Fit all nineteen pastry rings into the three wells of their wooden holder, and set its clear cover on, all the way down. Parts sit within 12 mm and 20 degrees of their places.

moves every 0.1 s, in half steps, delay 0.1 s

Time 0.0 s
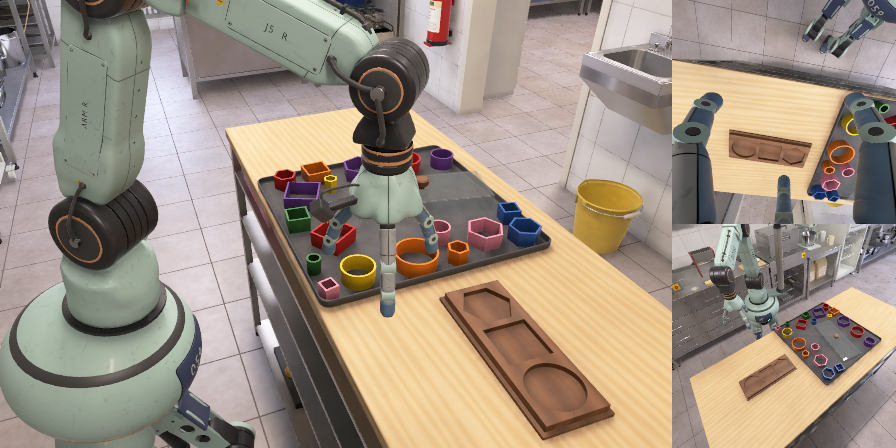C534 R517610394500600499499501600142t500418647i571541647m429541647e439524423

hold
B500500502
B500501507
B500502514
B501502521
B501503528
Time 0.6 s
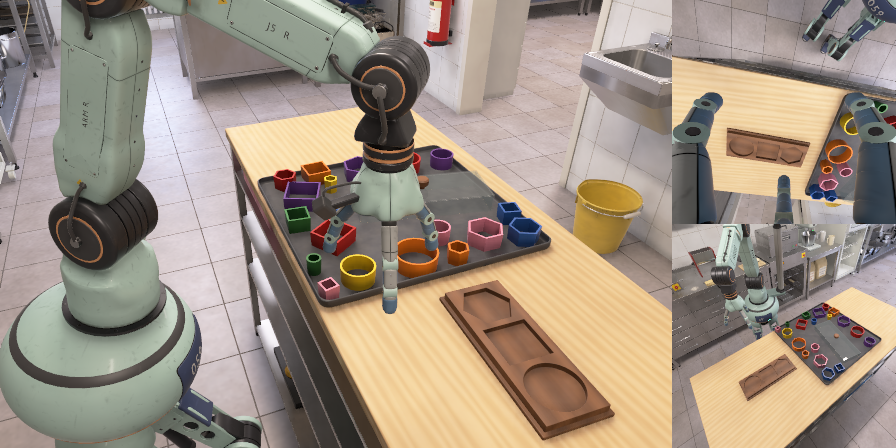C534 R517610397500600499496501600142t500418647i571541647m429541647e439524424

B501504534
B501505540
B501506546
B501506553
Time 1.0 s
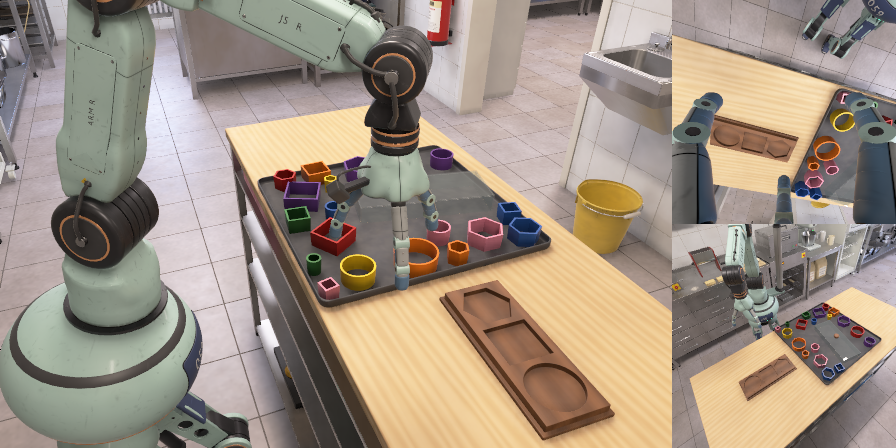C534 R520610408500600499486501599142t500418647i571541647m429541647e439524428

B502507558
B502507563
B501508567
B501509571
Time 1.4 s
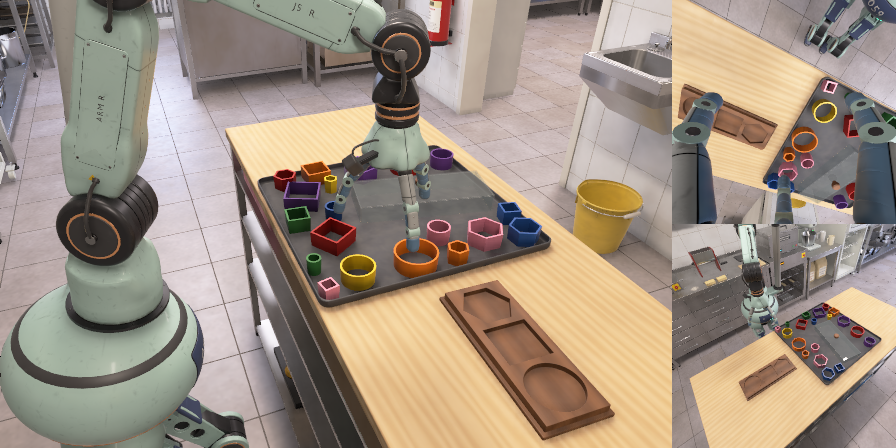C534 R523610429500600499470501595142t500418647i571541647m429541647e440524434

B502509574
B502509577
B502509580
B502510581
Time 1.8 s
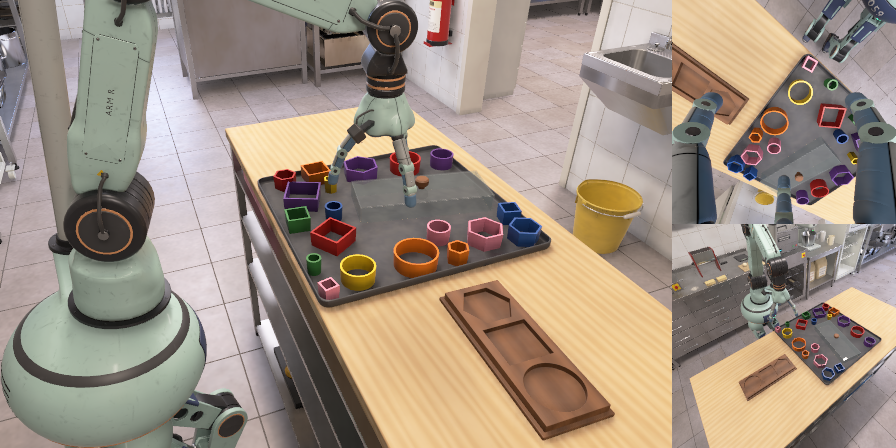C534 R520610456501600499449501586142t500418647i571541647m429541647e438524443

B502510584
B501510585
B501510583
B502510582
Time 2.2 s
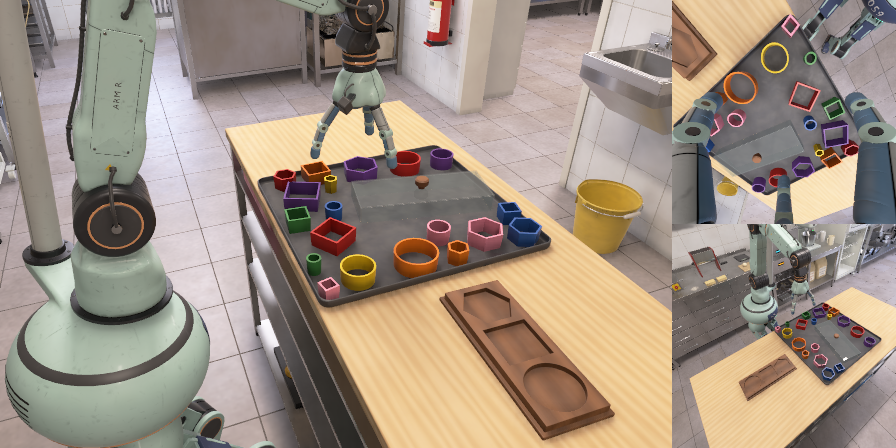C534 R510610485501600499429501570142t500418647i571541647m429541647e435524451

B502510582
B502510581
B502509579
B502509576
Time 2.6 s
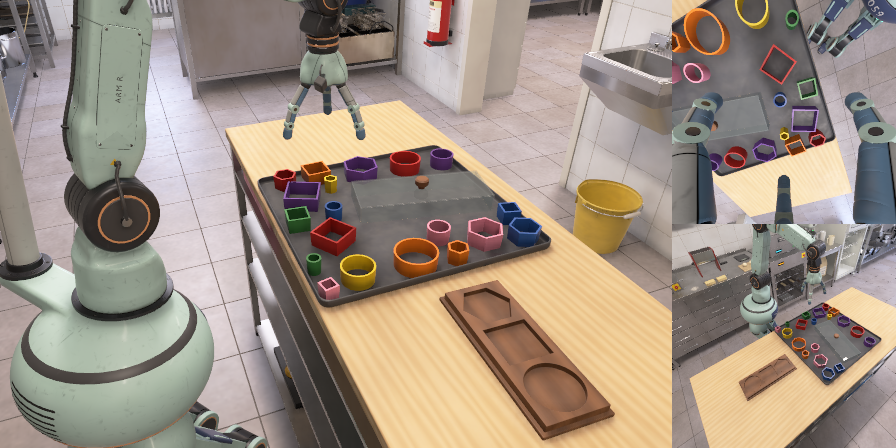C534 R494610510501600500414501551142t500418647i571541647m429541647e429524459

B501509573
B501508568
B501507564
B502507560
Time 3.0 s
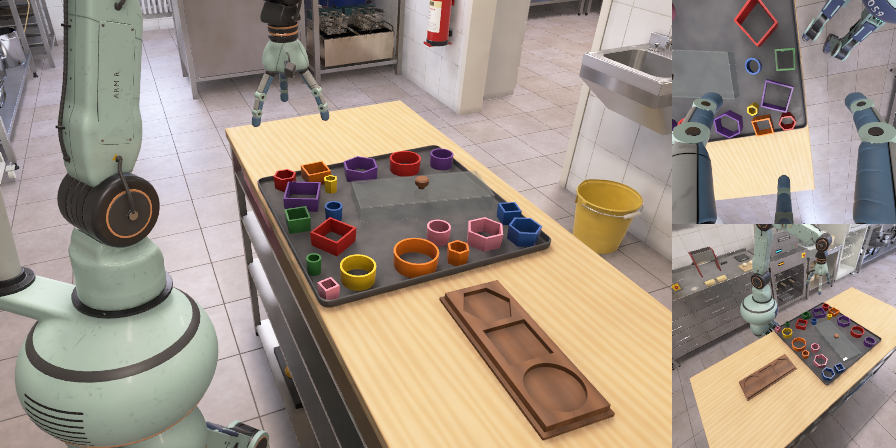C534 R474610529501600500405501530142t500418647i571541647m429541647e422524464

B502506554
B501506549
B501505543
B501505537
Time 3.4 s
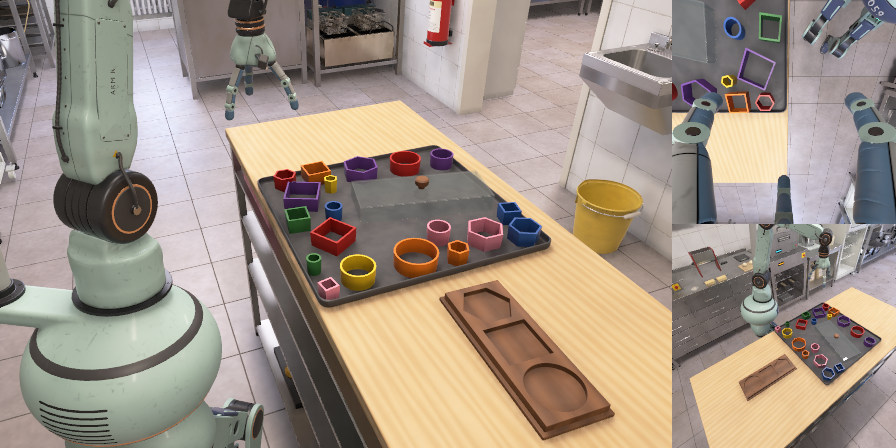C534 R457610539501600500401501514142t500418647i571541647m429541647e417524467

B501504530
B501503523
B500502517
B500501510
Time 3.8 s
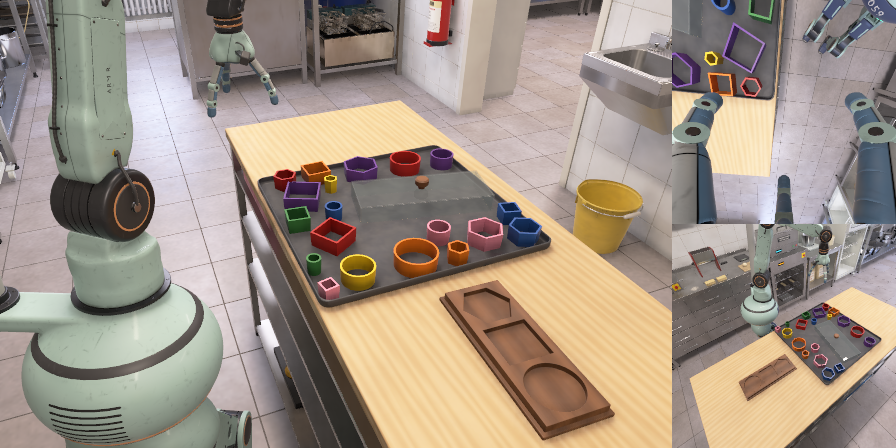C534 R446610544501600500400501504142t500418647i571541647m429541647e413524468

B500500505
B501499507
B501498517
B501498529
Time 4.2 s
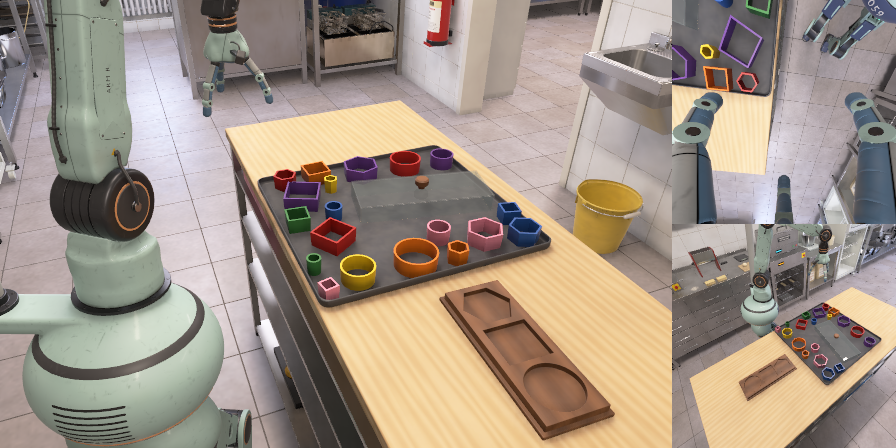C534 R444610545501600500400501502142t500418647i571541647m429541647e413524468

B502498540
B503497549
B504496557
B504495564
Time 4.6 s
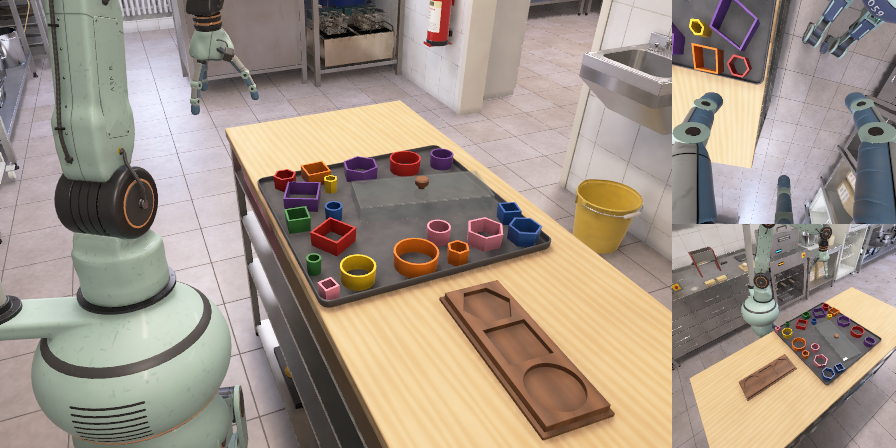C534 R433610549501600500400501490142t500418647i571541647m429541647e411524469

B504495571
B504495576
B504495578
B505494577
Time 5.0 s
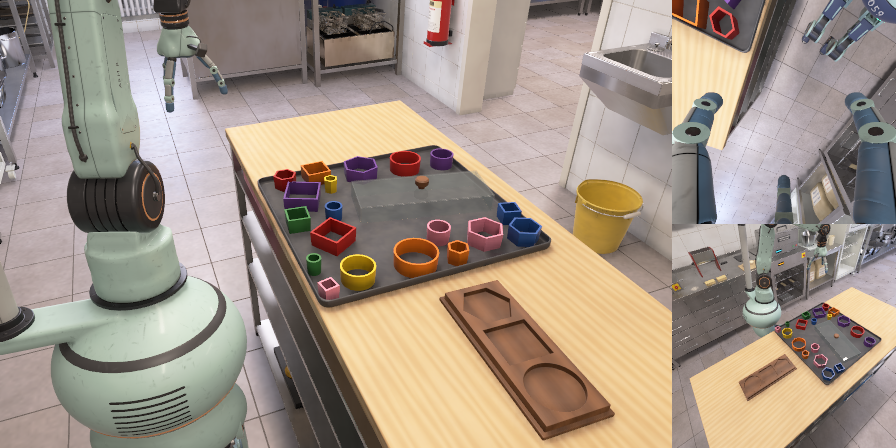C534 R414610555501600500405501469142t500418647i571541647m429541647e409524472

B505494577
B505495576
B504495573
B504496566
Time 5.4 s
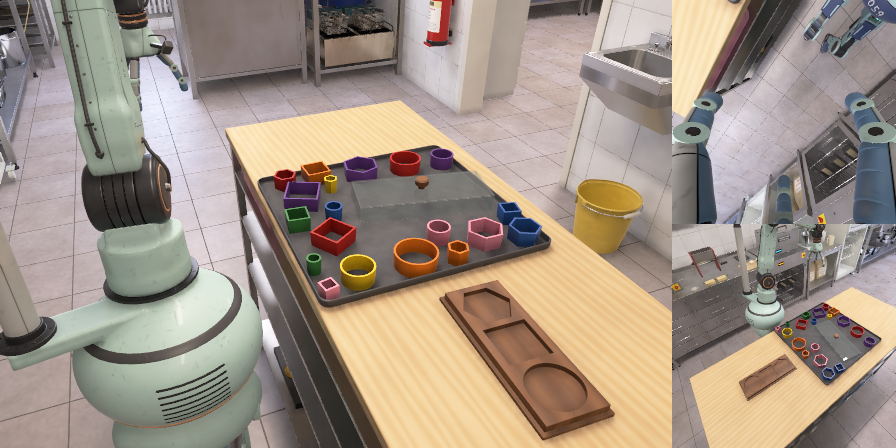C534 R392610555501600500415501448142t500418647i571541647m429541647e406524474

B503496559
B503496551
B502497542
B502498532
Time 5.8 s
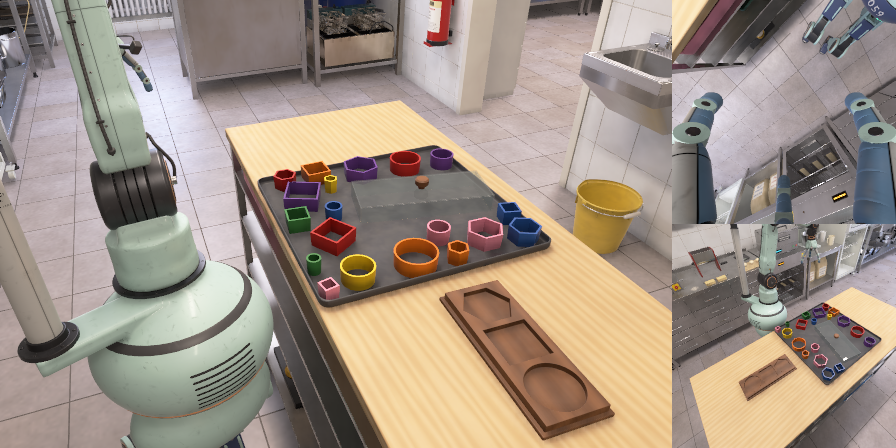C534 R374610552500600501426501433142t500418647i571541647m429541647e403524474

B501499521
B501499511
hold
hold
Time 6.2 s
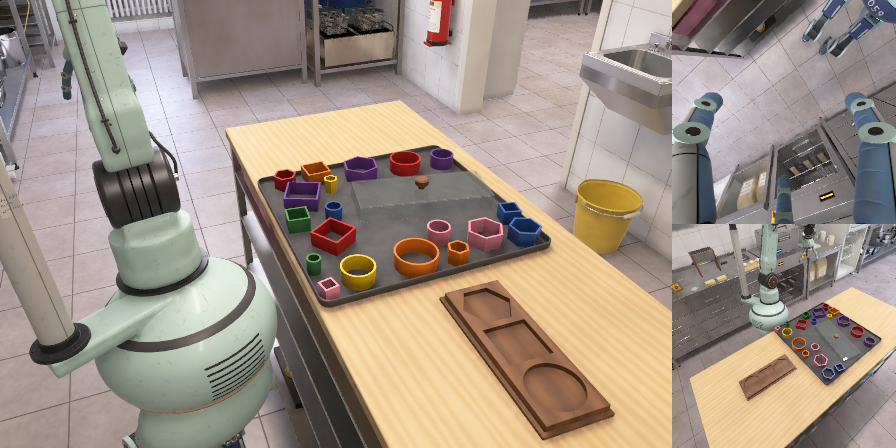C534 R367610550500600501431501428142t500418647i571541647m429541647e402524475

hold
hold
R520506499500504500500t500508500i493496500m507496500
R540512500500510500500t500512500i490494500m510494500
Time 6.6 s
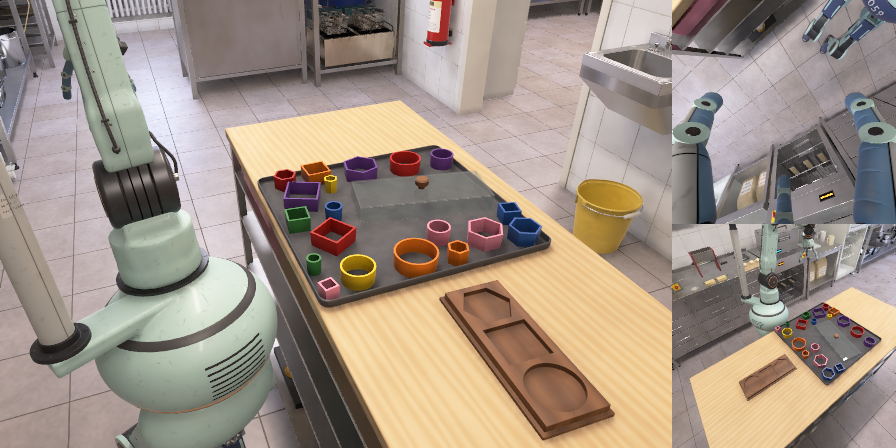C534 R368611550500600501430501428142t500419647i570541647m430541647e402524475

R554514499500514500500t500511500i490495500m510495500
R561516498500516500500t500508499i491495499m509495499
R564518498500518500500t500506500i491495500m509495500
R564518498500520500500t500505500i491494500m509494500
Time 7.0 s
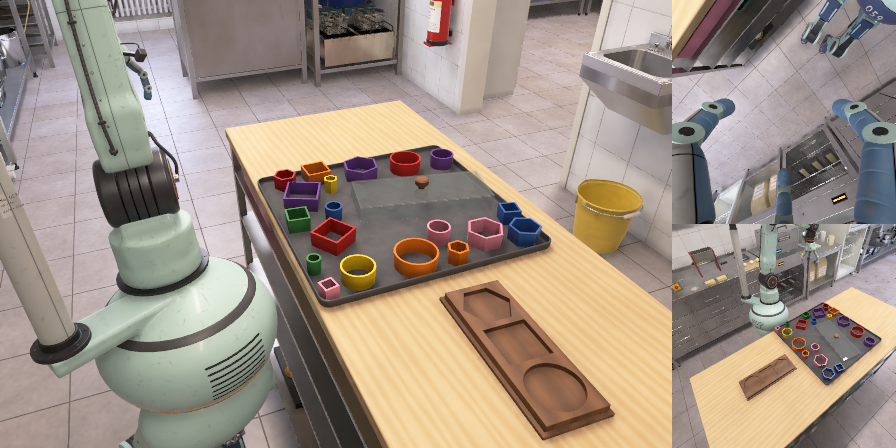C534 R380614550500600501423500436116t500433647i557533647m443533647e405523472

R564518498502522499500t500506500i490494500m510494500
R564518498500524497500t500507500i490494500m510494500
R565518500499526498500t500508500i490494500m510494500
R565518500500526500500t500508500i490494500m510494500
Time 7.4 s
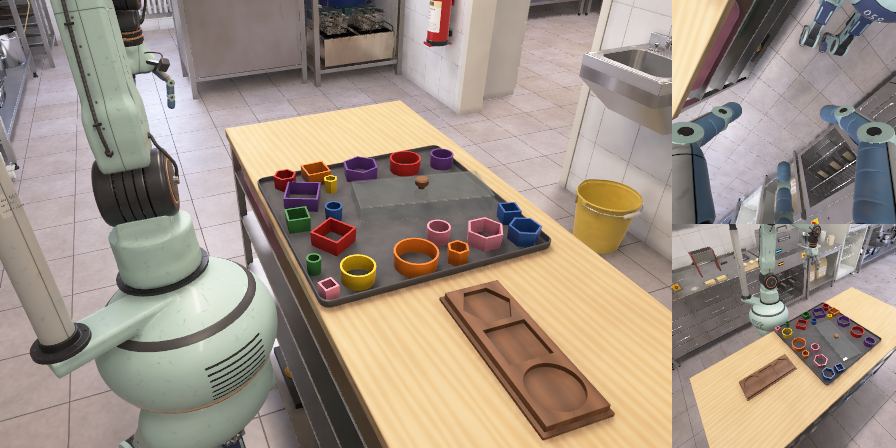C534 R394618549500600501413500451093t500441647i545526647m455526647e406523470

R564520498500526500500t500508500i490494500m510494500
R564518498500528497500t500508500i489494500m511494500
R564518498499530498500t500508500i489494500m511494500
R562518499500530500500t500512500i489494500m511494500
